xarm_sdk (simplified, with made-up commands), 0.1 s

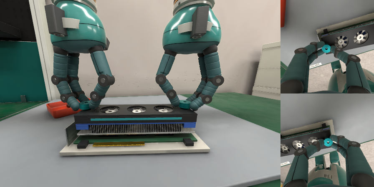R 375 -91 88, 0 0 -100, -16 -99 0, 13, tips 0 -15 145, 12 15 146, -12 16 146. L 372 94 88, 1 0 -100, -30 -95 0, 13, tips 0 16 145, 12 -15 146, -12 -15 146. Base. Camera 188 -2 140, 98 -2 -20, -2 -100 0
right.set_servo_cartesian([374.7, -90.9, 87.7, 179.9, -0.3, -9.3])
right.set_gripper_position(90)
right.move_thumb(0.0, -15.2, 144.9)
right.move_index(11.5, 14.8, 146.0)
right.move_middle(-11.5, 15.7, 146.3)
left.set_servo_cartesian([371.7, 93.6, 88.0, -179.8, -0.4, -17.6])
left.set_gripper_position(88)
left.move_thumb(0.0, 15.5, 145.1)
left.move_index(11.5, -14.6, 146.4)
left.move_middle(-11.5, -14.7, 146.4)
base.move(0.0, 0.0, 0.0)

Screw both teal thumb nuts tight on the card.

right.set_servo_cartesian([375.7, -92.0, 88.7, 179.9, -0.3, -36.8])
right.set_gripper_position(0)
right.move_thumb(0.0, 4.4, 135.1)
right.move_index(11.5, -0.2, 140.0)
right.move_middle(-11.5, -1.0, 139.6)
left.set_servo_cartesian([371.8, 94.6, 88.0, -179.8, -0.4, -44.6])
left.set_gripper_position(4)
left.move_thumb(0.0, -3.9, 135.8)
left.move_index(11.5, 2.1, 139.7)
left.move_middle(-11.5, 1.4, 139.9)
